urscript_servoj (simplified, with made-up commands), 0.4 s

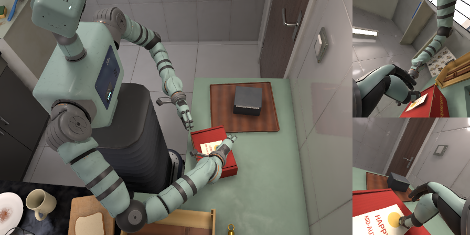R joints 42 46 -58 90 108 -25 -19, 486 -71 905, -1 51 -86, 67 65 37, 47, tips 10 9 104, 18 69 105, 4 69 105. L joints 17 39 -57 117 -28 -7 74, 334 -26 944, 29 -71 -64, -44 49 -75, 15, tips 13 -25 105, 17 -53 105, 4 -53 105. Torso joints 327. Base. Camera 472 -558 1873, -17 52 -84, 98 13 -12
right: servoj([0.7278, 0.8096, -1.0103, 1.5652, 1.8864, -0.4420, -0.3331])
right: rq_move(108)
right: set_thumb([0.010, 0.009, 0.104])
right: set_index([0.018, 0.069, 0.105])
right: set_middle([0.004, 0.069, 0.105])
left: servoj([0.2888, 0.6807, -0.9979, 2.0501, -0.4934, -0.1231, 1.2844])
left: rq_move(208)
left: set_thumb([0.013, -0.025, 0.105])
left: set_index([0.017, -0.053, 0.105])
left: set_middle([0.004, -0.053, 0.105])
set_torso([0.327])
set_base([0.000, 0.000, 0.0000])

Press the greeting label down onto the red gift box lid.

right: servoj([0.7205, 0.8041, -1.0048, 1.5602, 1.8917, -0.4432, -0.3481])
right: rq_move(98)
right: set_thumb([0.011, 0.007, 0.104])
right: set_middle([0.003, 0.070, 0.105])
left: servoj([0.3005, 0.6946, -1.0039, 2.0571, -0.4831, -0.1224, 1.2885])
left: rq_move(207)
left: set_thumb([0.012, -0.025, 0.105])
set_base([0.000, 0.000, 0.0001])
